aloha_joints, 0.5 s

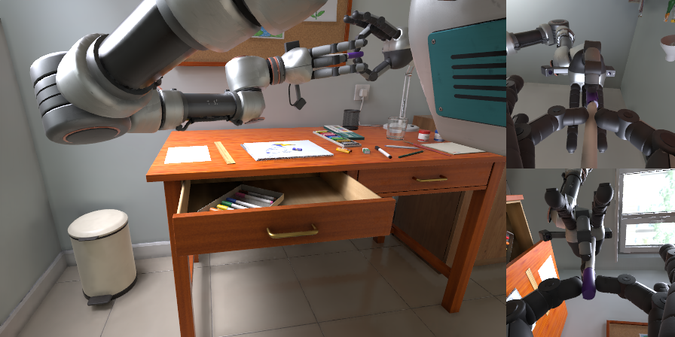R joints 77 48 -79 129 107 -15 -23, 499 26 1062, 7 99 -13, 0 13 99, 10, tips 0 -16 129, 23 78 145, 0 11 131, -23 78 145. L joints 50 52 -70 112 -5 35 -19, 498 57 1054, 1 -98 18, 100 1 0, 5, tips 0 13 129, 23 -77 146, 0 -9 131, -23 -77 146. Torso joints 618. Base. Camera -137 375 1013, 93 -16 -32, -17 -99 0
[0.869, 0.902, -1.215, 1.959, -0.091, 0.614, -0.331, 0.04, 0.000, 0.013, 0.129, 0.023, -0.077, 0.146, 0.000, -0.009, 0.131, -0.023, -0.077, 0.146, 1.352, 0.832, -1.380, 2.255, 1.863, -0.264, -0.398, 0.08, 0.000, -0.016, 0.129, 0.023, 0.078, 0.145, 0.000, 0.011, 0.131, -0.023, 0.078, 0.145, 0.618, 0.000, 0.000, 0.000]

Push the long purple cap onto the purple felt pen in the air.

[0.870, 0.902, -1.215, 1.961, -0.092, 0.610, -0.331, 0.00, 0.000, 0.005, 0.124, 0.023, -0.078, 0.146, 0.000, 0.004, 0.123, -0.023, -0.077, 0.145, 1.272, 0.824, -1.218, 2.187, 2.059, -0.469, -0.575, 0.20, 0.000, -0.023, 0.129, 0.023, 0.092, 0.137, 0.000, 0.021, 0.131, -0.023, 0.092, 0.137, 0.618, 0.000, 0.000, 0.000]
